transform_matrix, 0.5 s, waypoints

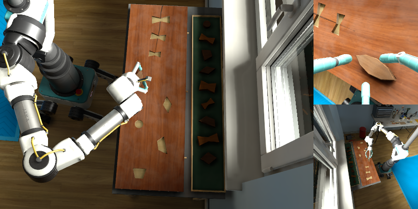R 467 -58 75, 5 54 -84, -7 -84 -54, 55, tips 0 -34 200, 30 17 199, -30 17 200. Base. Camera 660 -573 1377, -6 30 -95, 98 22 0
matrix: 0.996 -0.074 0.048 0.467 -0.088 -0.839 0.537 -0.058 0.001 -0.539 -0.842 0.075; gripper: 0.055; thumb: 0.000 -0.034 0.200; index: 0.030 0.017 0.199; middle: -0.030 0.017 0.200
base: 0.000 0.000 0.000

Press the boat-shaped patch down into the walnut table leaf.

matrix: 0.994 -0.099 0.055 0.468 -0.113 -0.864 0.491 -0.046 -0.001 -0.494 -0.869 0.048
